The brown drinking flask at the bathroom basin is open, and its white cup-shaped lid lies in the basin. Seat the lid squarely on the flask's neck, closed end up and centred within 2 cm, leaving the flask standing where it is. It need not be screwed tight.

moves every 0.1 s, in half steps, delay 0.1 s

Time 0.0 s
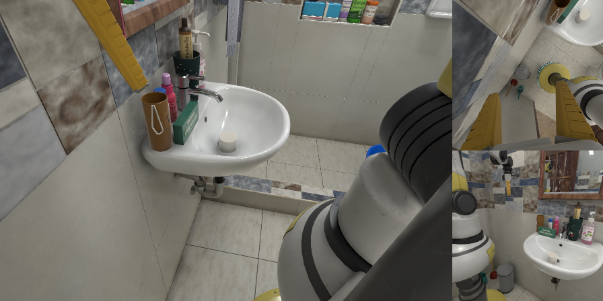C540 R461533310500600500583500556111e570448306

hold
R500506500
R500520500e500518500
R500536500e500536500
R500546500e500544500
R500550500e497542499
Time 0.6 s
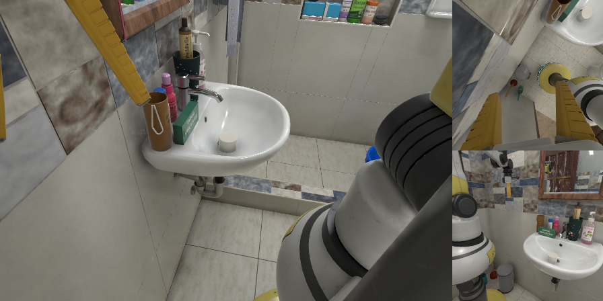C540 R461539310500600500583500556111e570451306

R500544500e500540500
R500536500e502540499
R500524500e504538499
R500508500
hold
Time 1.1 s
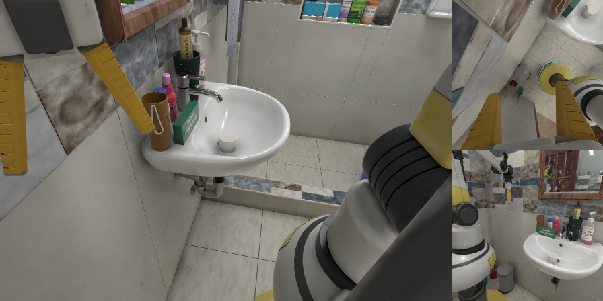C540 R461548310500600500583500556111e570462306

hold
hold
hold
R514506520501496502500
R527512542503492505495
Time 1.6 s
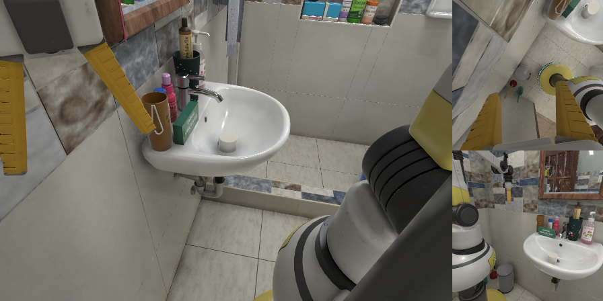C540 R461548310500600500583500556111e570463306

R542518564505486507500
R548522576506484508492
R552526586506482508500
R557528589508482509490
R557528589508482509500
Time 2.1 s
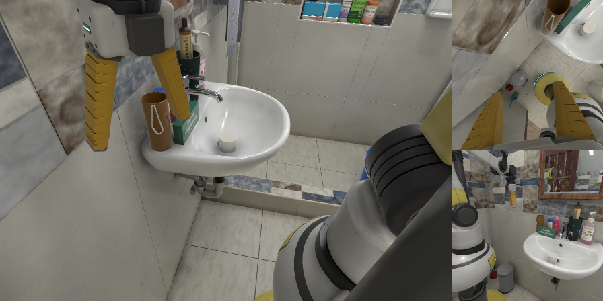C540 R474554329493600503574504567101e582464303

R554528589508482509497
R554528592508482509500
R553530587507482507496
R554532589510482508500
R553534590510482508500
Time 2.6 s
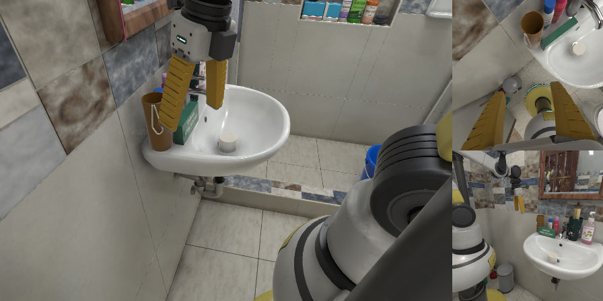C540 R487561350484599506562506578094e589467293

R551534588510482508500
R550534590507482507500
R550536590507482507500
R548538591510482508497
R548542591510482508500
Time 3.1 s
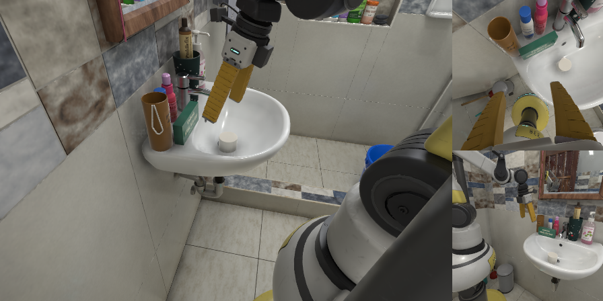C540 R503571376473596508546506589094e579465289

R547544589507482507500
R543546587506482505500
R543550587507482507500
R537556586507482507500
R532560582506484505500
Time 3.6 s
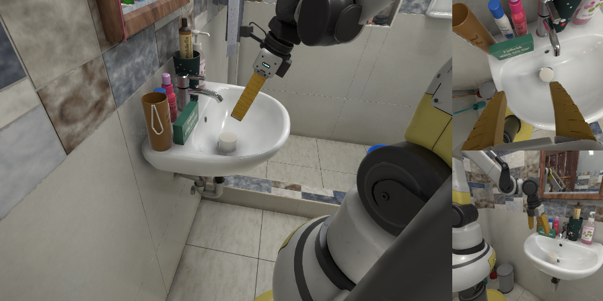C540 R515584399463592509529503596091e566463308

R525570578506486505500
R517574566505490504500
R505570550503494501500
R496560532
R493542515
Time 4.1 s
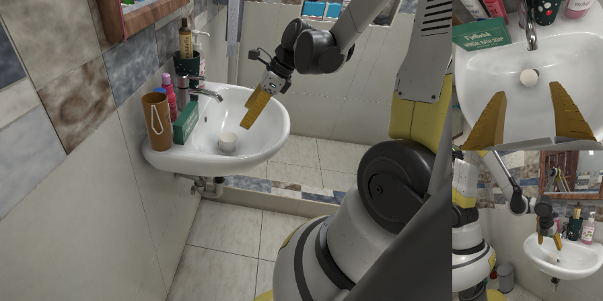C540 R520601416458590508519500598091e560469340

R492526506
R496512501
hold
hold
hold
R485512503
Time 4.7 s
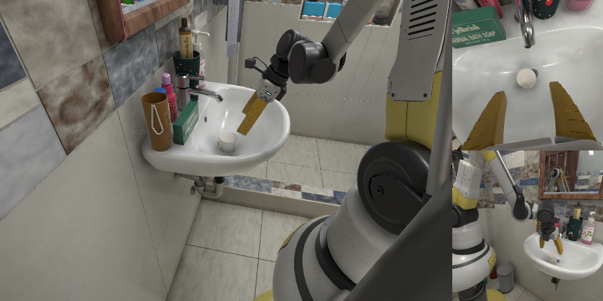C540 R519607418459591508519500598091e558473347

R471528503
R460544506
R460552506
R466560507
R475562505
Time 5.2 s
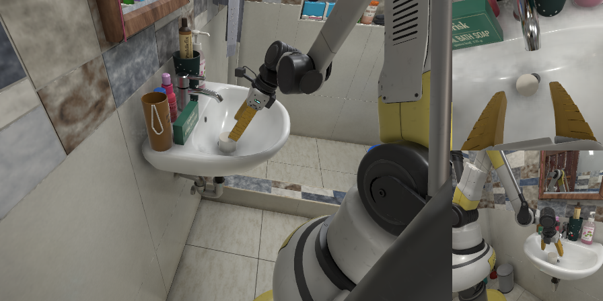C540 R511616419459591508519500598091e553478356

R482554503
R487542502
R491528501
R496518501
R498508501
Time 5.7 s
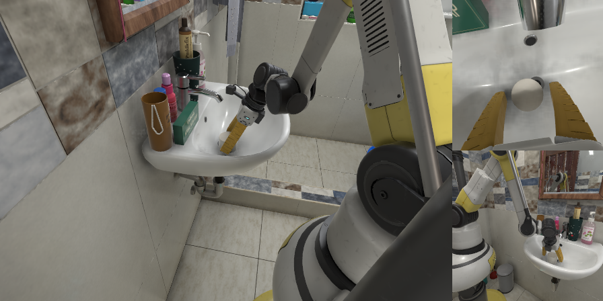C540 R506629420459591508519500598091e548487367

hold
R500500500
R500500500500500500460
R500500500500500500460
R500500500500500500460
hold
R500500500500500500460
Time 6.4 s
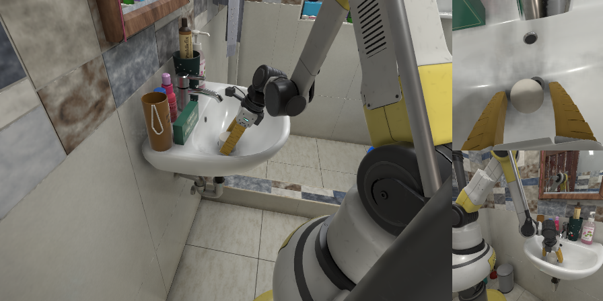C540 R506630420459591508519500598089e547488367

R500500500500500500460
R500500500500500500490
R500500500500500500490
R500500500500500500490
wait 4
R506486498
R514468495
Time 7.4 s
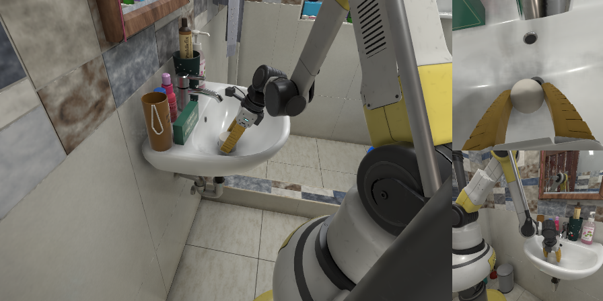C540 R506630420459591508519500598061e547488367

R522448492
R525434490
R524420486
R522410480
R518404473
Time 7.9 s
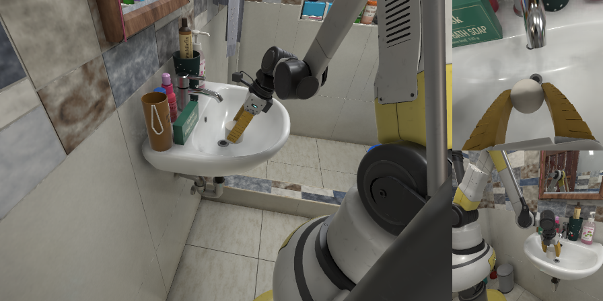C540 R511615418459591508519500598061e553477355

R513404469
R502404464
R494406460
R483410458
R475412454
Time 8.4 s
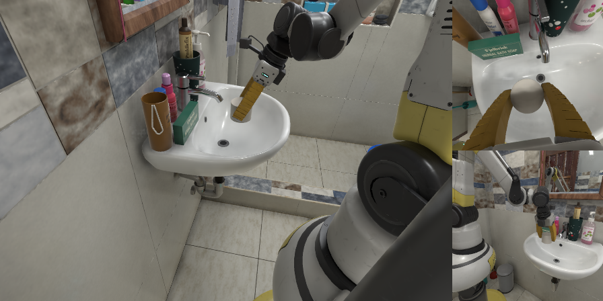C540 R514592410459591508519500598061e561465325

R466416451
R457420452
R448426453
R441434450
R433440452
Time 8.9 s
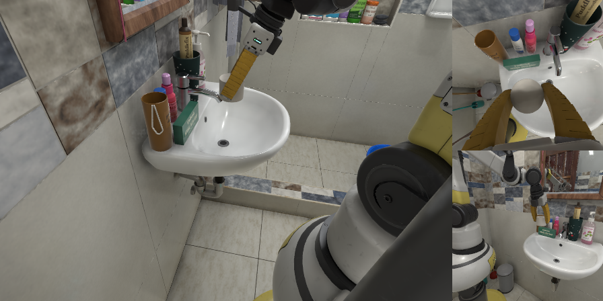C540 R504568397460591509520499598061e569463300

R422446454
R414454460
R410464465
R404474474
R401486481
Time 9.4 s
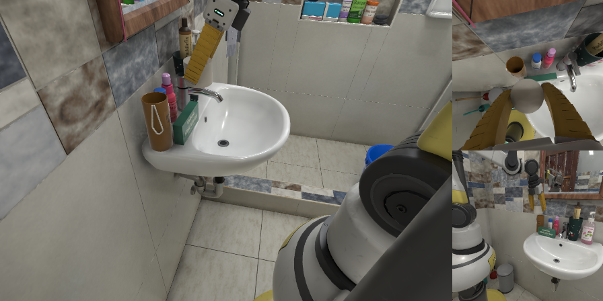C540 R484554385460591509520499598061e574464296

R414496491
R428502498
R451504502
R466504504
R484502501
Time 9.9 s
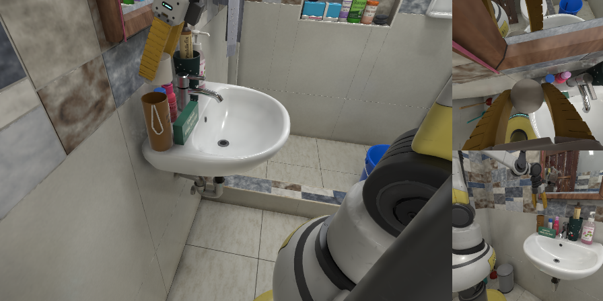C540 R463553384459591508519500598061e567463306

hold
R500500500
hold
hold
hold
hold
